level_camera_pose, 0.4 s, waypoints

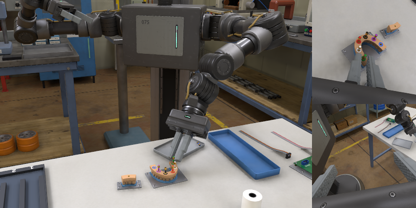R -271 140 1213, 89 42 -18, -15 -10 -98, 110. L 54 435 726, -38 69 -61, -87 -4 50, 12. Camera 480, 0 37 93, 100 0 0
R432535553589542482485490402110 L513609431462569439413496550012

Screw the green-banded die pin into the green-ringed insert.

L512606430488594468411504545012
